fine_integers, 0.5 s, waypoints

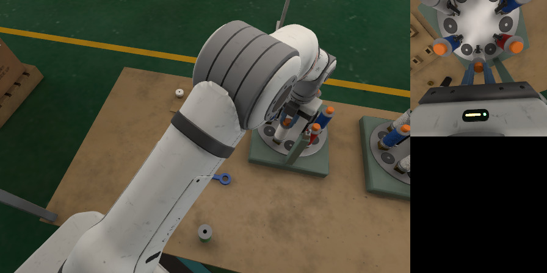R 706 -57 971, 0 0 -100, -4 -100 0, 21. Base. Camera 210 -116 1605, 40 31 -86, 60 -80 -1
70606,-5715,97081,-31392,566,72,2081,0,0,0

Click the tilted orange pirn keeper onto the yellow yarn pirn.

70642,-5704,97000,-31389,506,82,3581,-29,0,-1
